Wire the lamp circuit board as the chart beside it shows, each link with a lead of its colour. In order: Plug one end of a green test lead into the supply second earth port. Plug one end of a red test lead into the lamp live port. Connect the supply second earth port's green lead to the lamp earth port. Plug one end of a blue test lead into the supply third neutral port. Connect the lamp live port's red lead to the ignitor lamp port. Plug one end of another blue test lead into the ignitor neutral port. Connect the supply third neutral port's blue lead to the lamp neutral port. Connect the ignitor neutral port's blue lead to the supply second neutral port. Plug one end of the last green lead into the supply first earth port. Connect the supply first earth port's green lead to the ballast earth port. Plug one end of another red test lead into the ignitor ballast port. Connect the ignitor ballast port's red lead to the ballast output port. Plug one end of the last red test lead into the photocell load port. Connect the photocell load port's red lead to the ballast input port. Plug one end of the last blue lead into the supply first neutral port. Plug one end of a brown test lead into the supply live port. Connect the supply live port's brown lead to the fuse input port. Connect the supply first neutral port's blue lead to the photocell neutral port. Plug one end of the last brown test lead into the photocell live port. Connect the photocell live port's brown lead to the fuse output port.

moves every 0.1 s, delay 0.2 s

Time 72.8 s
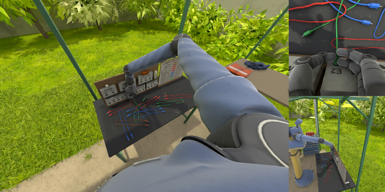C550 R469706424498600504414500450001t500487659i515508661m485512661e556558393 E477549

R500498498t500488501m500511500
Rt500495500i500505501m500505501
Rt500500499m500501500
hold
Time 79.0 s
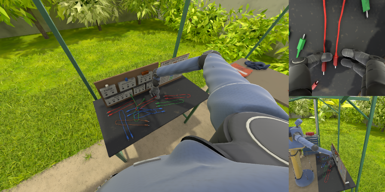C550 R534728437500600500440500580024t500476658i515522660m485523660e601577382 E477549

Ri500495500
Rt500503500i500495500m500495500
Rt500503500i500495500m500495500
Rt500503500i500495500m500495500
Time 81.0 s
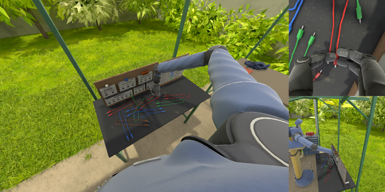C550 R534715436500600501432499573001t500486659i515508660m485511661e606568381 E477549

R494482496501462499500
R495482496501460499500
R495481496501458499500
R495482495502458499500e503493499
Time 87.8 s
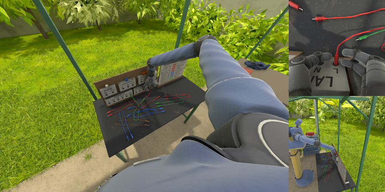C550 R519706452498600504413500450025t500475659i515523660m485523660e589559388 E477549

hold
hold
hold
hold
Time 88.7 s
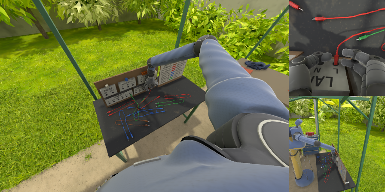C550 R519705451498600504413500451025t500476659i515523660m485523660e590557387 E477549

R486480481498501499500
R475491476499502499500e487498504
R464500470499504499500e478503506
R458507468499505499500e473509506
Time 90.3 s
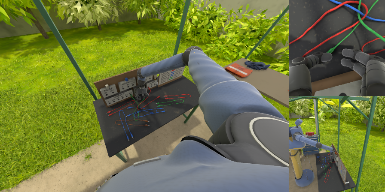C550 R497722428498600500400498502025t500476659i515523660m485523660e581576388 E477549

R502499495501527502500
R502498497501521501500t500501500
R501499497500513501500
R500498498500507501500
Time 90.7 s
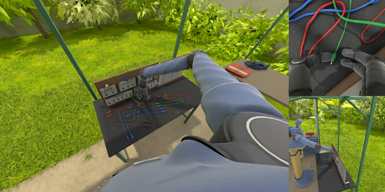C550 R499723426496600502410495544025t500476659i515523660m485523660e586579386 E477549

R500499498500503500500
hold
Rt500499500
hold
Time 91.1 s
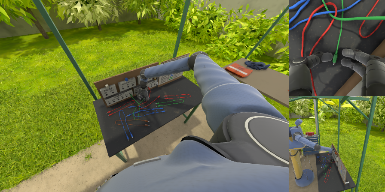C550 R499723426496600502415495553024t500477659i515523660m485523660e587580386 E477549

hold
hold
hold
hold
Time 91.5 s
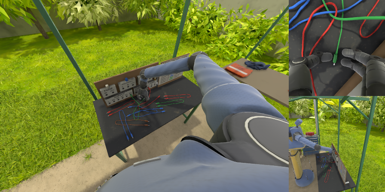C550 R499723426496600502415495552024t500476659i515523660m485523660e587580386 E477549

Rt500499500
hold
hold
hold
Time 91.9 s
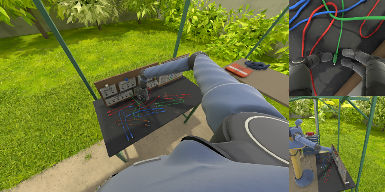C550 R499723426496600502415495552025t500476659i515523660m485523660e587580386 E477549

hold
hold
hold
hold
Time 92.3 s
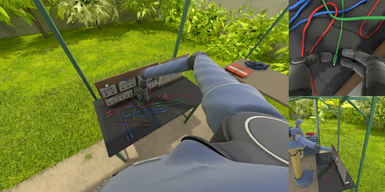C550 R499723426496600502415495552025t500476659i515523660m485523660e587580386 E477549

hold
hold
hold
hold
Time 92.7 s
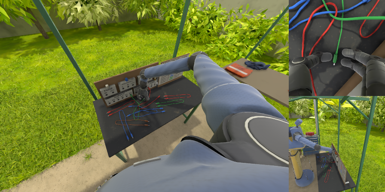C550 R499723426496600502415495552025t500476659i515523660m485523660e587580386 E477549

Rt500501500
hold
hold
hold
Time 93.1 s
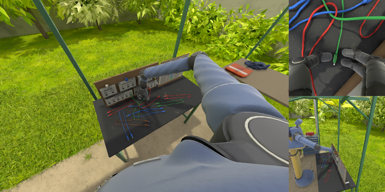C550 R499723426496600502415495552024t500476659i515523660m485523660e587580386 E477549

hold
Rt500499500
hold
hold
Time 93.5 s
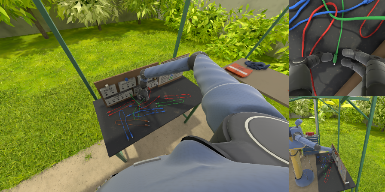C550 R499723426496600502415495552024t500477658i515523660m485523660e587580386 E477549

hold
hold
hold
hold
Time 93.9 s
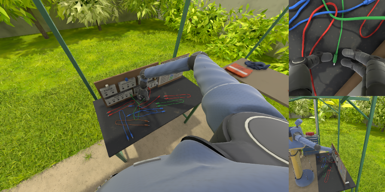C550 R499723426496600502415495552024t500476658i515523660m485523660e587580386 E477549

hold
hold
R500499500502499501500
R501501501504499502500
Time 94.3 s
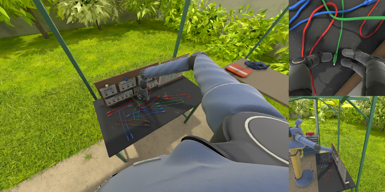C550 R499723426496600502415495552024t500476658i515523660m485523660e587580386 E477549

R502504502504498502500
R502507502504498502500t500499501
R500509501
R500509499
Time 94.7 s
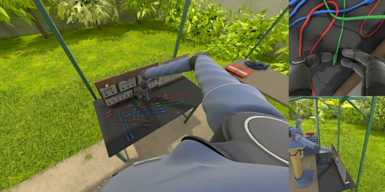C550 R499724427493600506414491550024t500476658i515523660m485523660e590581385 E477549

R498504499501500500500
hold
hold
hold
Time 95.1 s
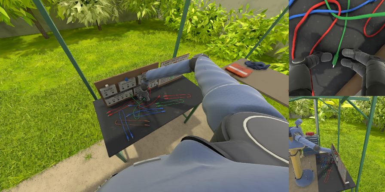C550 R499727428493599508414490549025t500476659i515523660m485523660e589583385 E477549

hold
R500498498t500505500i500495500m500495500
R500497498
Rm500495500
Rt500503500i500495500m500495500
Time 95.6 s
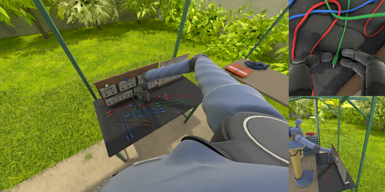C550 R500727428493599508414490549018t500479659i515520660m485520660e590583385 E477549

R499498499t500503500i500495500m500495500
Rt500503500m500495500
Rt500504500i500495500m500495500
Rt500504500i500495500m500495500
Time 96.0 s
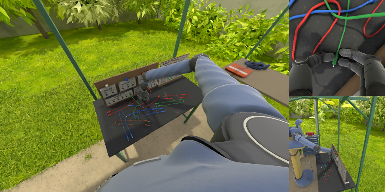C550 R499727428493599508414490550009t500483659i515515660m485514660e590583385 E477549

Rt500504499m500495500
Rt500499499i500495500m500501500
Ri500495500m500501499
Rt500505497i500497498m500495497
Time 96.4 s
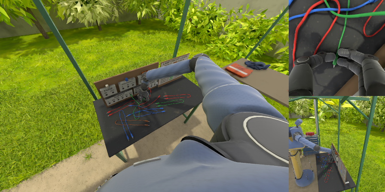C550 R499727428493599508414490550004t500485659i515511660m485511661e590583385 E477549

Rt500514493i500492494m500488494
Rt500520487i500487490m500482490
Rt500521486i500485490m500481489
R499496499500500499500t500521486i500484490m500480489
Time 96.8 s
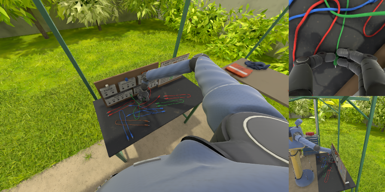C550 R500727428493599508414490550002t500486658i515509660m485512661e590583385 E477549

R499491499499500498500
R499484498497500496500m500479488e486489506
R501476497496500493500t500521485i500483489e483485507
R503467492497500494500e490483506
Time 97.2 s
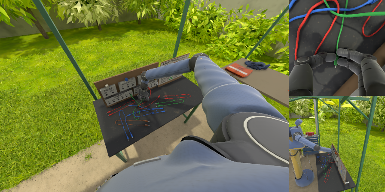C550 R499724427495600506413493550001t500487659i515508660m485512661e587580386 E477549

R508460484498500496500e507479502
R515456482499498498500
R521457488500494499500
R526463498500488499500
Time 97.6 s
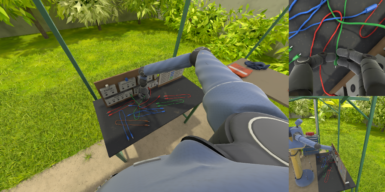C550 R503709422501600504413499549001t500487659i515508660m485512661e591571386 E477549

R532470510499481499500
R539477521500474499500e527479492
R546485527500469499500e527482491
R550491529500467499500e528487489
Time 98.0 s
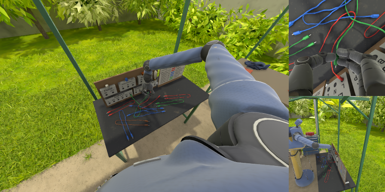C550 R516697426501600504403500525001t500487659i515508660m485512661e603562383 E477549

R549496527500468500500e526492489
R544498525501470500500e520492491
R539500521501473499500
R530500518501478499500
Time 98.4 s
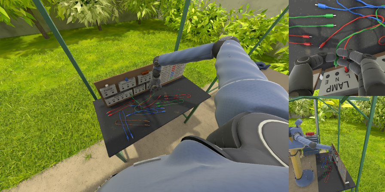C550 R536695437499600504402500480001t500487659i515508660m485512661e614556378 E477549

R526502514501482500500
R518505513501487500500
R511509514501490500500
R500512517501494499500t500521486i500485490m500480489
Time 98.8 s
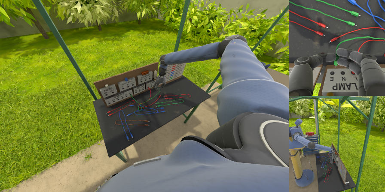C550 R547697444498600504411500454001t500487659i515508660m485512661e618556376 E477549

R491513523t500517489i500487492m500482491e472510513
R486513523501499500500i500488492m500483491e469512515
R487512519m500482490e474513511
R493509511t500519487i500486490m500481489e482510507
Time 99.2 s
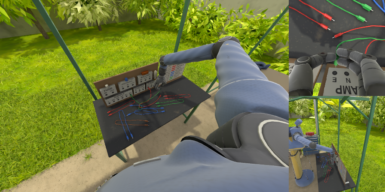C550 R545703453498600504414500449001t500487659i515508661m485512661e609559381 E477549

R496505506t500521485i500484489m500479488
R498502502
hold
hold
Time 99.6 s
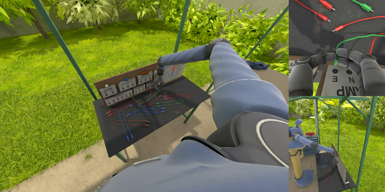C550 R543707457497600504414500449000t500487659i515508661m485511662e604561382 E477549

hold
hold
hold
hold
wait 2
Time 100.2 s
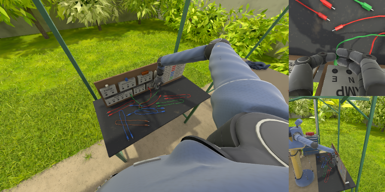C550 R543707457497600505414500449000t500487659i515508660m485511662e604561382 E477549

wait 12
R498498501
R497498503
R497498504499500500500
R497498505
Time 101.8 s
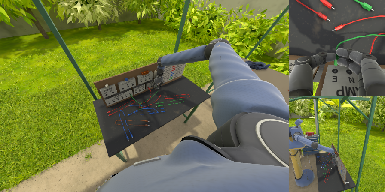C550 R543707458497600505414500449000t500487659i515508660m485511662e603562383 E477549

R497497505
R496497504
R496497504
R496497504
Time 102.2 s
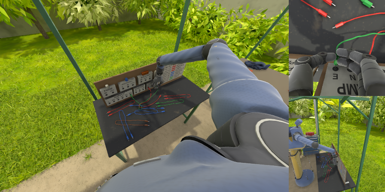C550 R542707460497600504414500449000t500487659i515508660m485511662e601562384 E477549

Rt500522484i500483489m500478487
hold
hold
Rt500520486i500486490m500481488
